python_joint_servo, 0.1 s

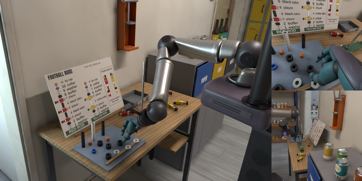R joints -14 94 55 108 39 -89 -5, 364 362 44, 20 39 -90, 89 -47 0, 20, tips 15 22 124, 15 71 125, 6 43 74, -10 40 66, -21 39 60. Torso joints 722. Base. Camera -320 895 652, 69 -60 -41, -64 -77 4
arm.servo_j([-0.247, 1.637, 0.968, 1.887, 0.686, -1.546, -0.089])
arm.gripper.move(0.020)
arm.move_thumb(0.015, 0.022, 0.124)
arm.move_index(0.015, 0.071, 0.125)
arm.move_middle(0.006, 0.043, 0.074)
arm.move_ring(-0.010, 0.040, 0.066)
arm.move_little(-0.021, 0.039, 0.060)
torso.move(0.722)
base.move(0.000, 0.000, 0.000)

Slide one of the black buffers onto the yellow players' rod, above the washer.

arm.servo_j([-0.279, 1.680, 0.940, 1.805, 0.661, -1.505, -0.090])
arm.gripper.move(0.019)
arm.move_thumb(0.015, 0.023, 0.124)
arm.move_ring(-0.010, 0.040, 0.065)
arm.move_little(-0.021, 0.039, 0.059)
